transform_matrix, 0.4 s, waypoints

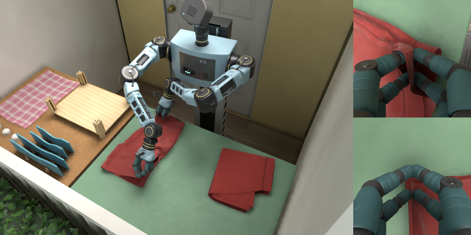R 667 -61 90, 65 -6 -76, -8 -100 0, 0, tips 19 -4 131, 19 5 132, -19 8 130, -19 -8 130. L 257 -168 44, 34 -22 -91, -94 1 -35, 0, tips 19 7 128, 19 -7 129, -19 -6 129, -19 7 129. Base. Camera 1221 473 1282, -59 -33 -74, -43 90 -6
right matrix: 0.755 -0.084 0.650 0.667 -0.062 -0.996 -0.057 -0.061 0.653 0.003 -0.758 0.090; gripper: 0.000; thumb: 0.019 -0.004 0.131; index: 0.019 0.005 0.132; middle: -0.019 0.008 0.130; ring: -0.019 -0.008 0.130
left matrix: -0.084 -0.936 0.343 0.257 -0.975 0.006 -0.222 -0.168 0.205 -0.353 -0.913 0.044; gripper: 0.000; thumb: 0.019 0.007 0.128; index: 0.019 -0.007 0.129; middle: -0.019 -0.006 0.129; ring: -0.019 0.007 0.129
base: 0.000 0.000 0.000

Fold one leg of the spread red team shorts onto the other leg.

right matrix: 0.743 -0.084 0.664 0.685 -0.064 -0.996 -0.054 -0.043 0.666 -0.003 -0.746 0.079; thumb: 0.019 0.019 0.115; index: 0.019 -0.033 0.104; middle: -0.019 -0.024 0.108; ring: -0.019 0.024 0.108
left matrix: -0.085 -0.936 0.343 0.257 -0.975 0.008 -0.222 -0.168 0.205 -0.353 -0.913 0.044; thumb: 0.019 -0.010 0.119; index: 0.019 0.021 0.110; middle: -0.019 0.021 0.110; ring: -0.019 -0.021 0.111
